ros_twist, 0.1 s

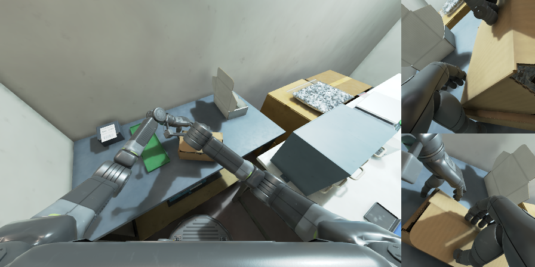R 452 18 156, 9 0 -100, 99 -6 9, 55, tips 15 11 124, 21 81 125, 4 82 125, -13 82 121, -27 84 110. L 573 81 64, 7 -13 -99, -43 89 -14, 83, tips 15 3 125, 21 -96 126, 4 -96 125, -13 -96 122, -27 -95 107. Base. Head 0 50. Camera 69 1 664, 64 0 -77, 0 -100 0

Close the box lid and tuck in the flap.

right_twist: {linear: {x: 0.019, y: 0.001, z: -0.031}, angular: {x: 0.08, y: -0.35, z: 0.01}}
right_gripper: {position: 0.054}
right_thumb: {thumb_x: 0.000, thumb_y: 0.000, thumb_z: 0.000}
right_index: {index_x: 0.001, index_y: 0.011, index_z: 0.000}
right_middle: {middle_x: 0.000, middle_y: 0.000, middle_z: 0.000}
right_ring: {ring_x: 0.000, ring_y: 0.000, ring_z: 0.000}
right_little: {little_x: 0.000, little_y: 0.000, little_z: 0.000}
left_twist: {linear: {x: 0.000, y: 0.000, z: 0.000}, angular: {x: 0.00, y: 0.00, z: 0.00}}
left_gripper: {position: 0.083}
left_thumb: {thumb_x: 0.000, thumb_y: 0.000, thumb_z: 0.000}
left_index: {index_x: 0.000, index_y: 0.000, index_z: 0.000}
left_middle: {middle_x: 0.000, middle_y: 0.000, middle_z: 0.000}
left_ring: {ring_x: 0.000, ring_y: 0.000, ring_z: 0.000}
left_little: {little_x: 0.000, little_y: 0.000, little_z: 0.000}
cmd_vel: {linear: {x: 0.000, y: 0.000}, angular: {z: 0.00}}
head: {pan: 0.00, tilt: 0.00}
